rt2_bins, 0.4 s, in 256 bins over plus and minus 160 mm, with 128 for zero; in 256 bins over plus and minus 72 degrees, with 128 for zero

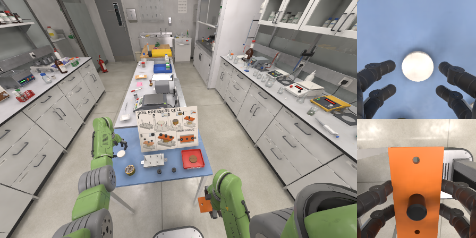R 239 -191 75, 0 0 -100, -100 0 0, 53, tips 19 -34 146, 18 35 146, -18 35 146, -18 -34 146. L 610 339 52, 0 0 -100, 70 -71 0, 55, tips 18 36 147, 18 -35 147, -18 -36 147, -18 36 147. Base. Camera 115 -10 763, 73 -9 -68, -12 -99 0

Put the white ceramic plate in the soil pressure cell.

0 128 128 128 128 128 128 178 128 128 128 128 128 128 128 128 128 128 128 128 129 128 124 128 128 128 143 128 128 128 128 128 128 128 128 128 128 128 128 128 128 128
